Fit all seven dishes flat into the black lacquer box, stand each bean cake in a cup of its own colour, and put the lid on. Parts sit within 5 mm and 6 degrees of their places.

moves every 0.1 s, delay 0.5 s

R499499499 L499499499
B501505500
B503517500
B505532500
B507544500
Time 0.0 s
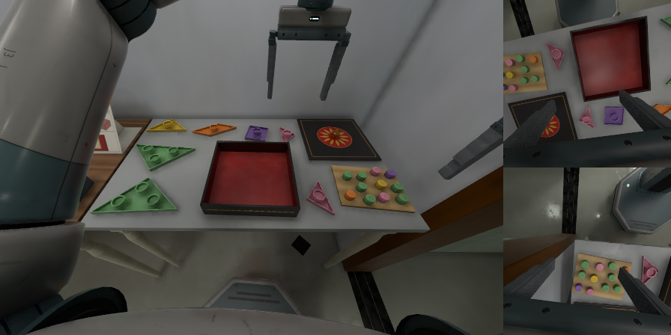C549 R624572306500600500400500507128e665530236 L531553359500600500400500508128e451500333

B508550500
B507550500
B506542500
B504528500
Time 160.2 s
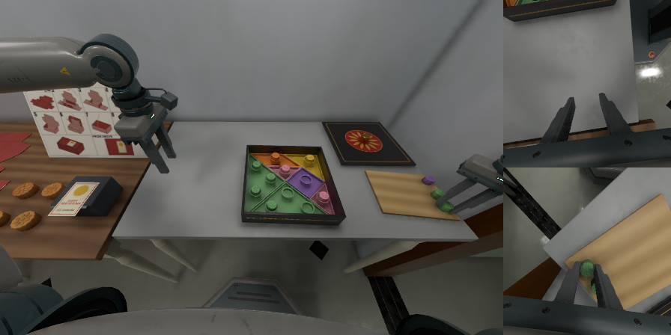C549 R656621314500600500436500577027e668551230 L439591335500600500496500400049e360523304

R465461503
R450466504
R440474504e498482526 Le501500501
R435483504
R431488504
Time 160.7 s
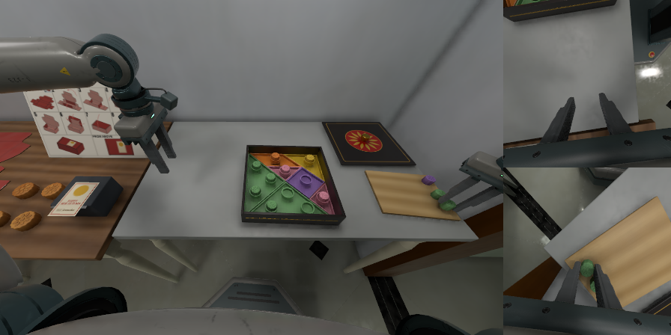C549 R655617314500600500436500577027e667551230 L439591335500600500496500400049e360523304

R429493504
R429497505
R429499505
R429499505e485474552
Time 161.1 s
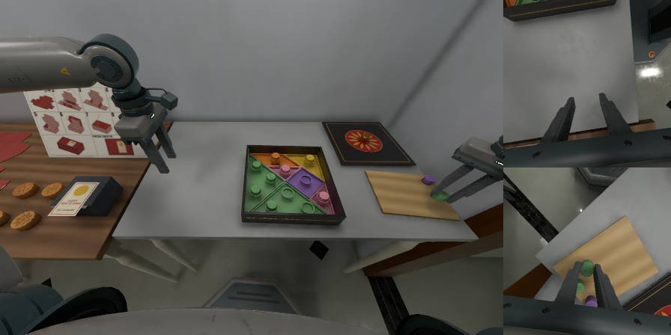C549 R637606316500600500436500577027e667546237 L439591335500600500496500400049e360523304

R429499505e481473555
R429499505e477473558
R429500505e473474560
R429500505e468476562
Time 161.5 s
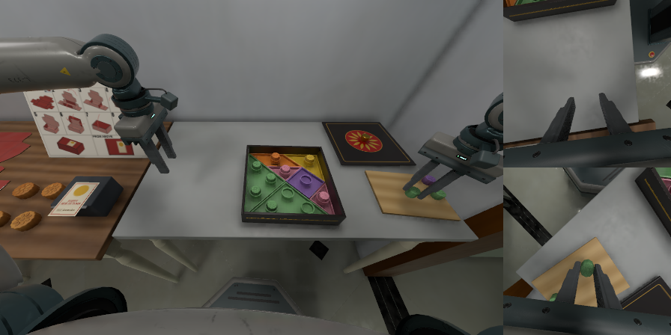C549 R618605318501600500436500577027e666541246 L439591335500600500496500400049e360523304

R429500505e463477563
R429500505e458479563
R429500505e453480562
R429499505e449482560
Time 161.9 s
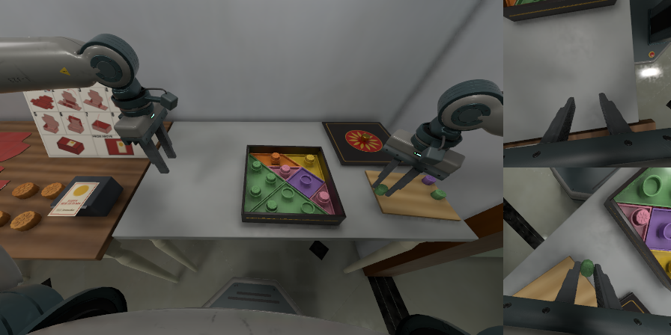C549 R592605320501600500436501577027e659530268 L439591335500600500496500400049e360523304

R429499505e444485558
R429500505e442487555
R430501504e440491551
R434501504e440493545
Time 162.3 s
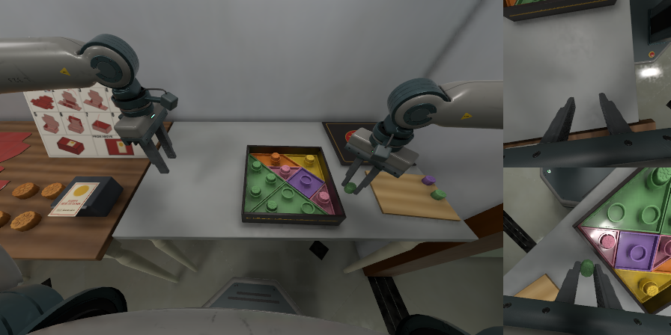C549 R573605322501600500436501577027e650524283 L439592335500600500496500400049e360523304

R444502503e449495535
R458502502
R475502501
R488500500
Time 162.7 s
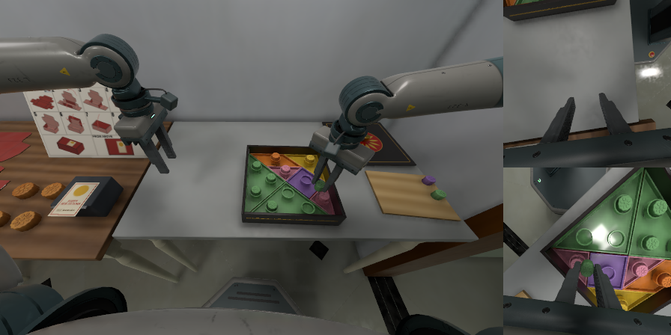C549 R551605324501600500436501577027e632518303 L439592335500600500496500400049e360523304

hold
hold
hold
hold
